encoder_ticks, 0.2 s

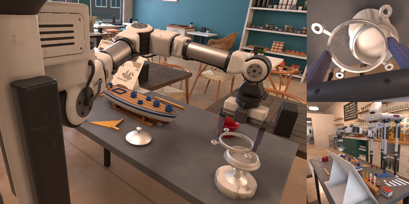R joints -21 102 92 107 79 85 -85, 646 -258 148, 0 1 -100, -1 -100 -1, 100. Torso joints 642. Base. Camera 22 -380 502, 75 53 -40, 61 -79 8
1805,3214,3094,3268,2943,3014,1087,100,642,0,0,2048

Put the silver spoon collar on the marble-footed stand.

1855,3216,3101,3232,2944,3017,1078,91,642,0,0,2048
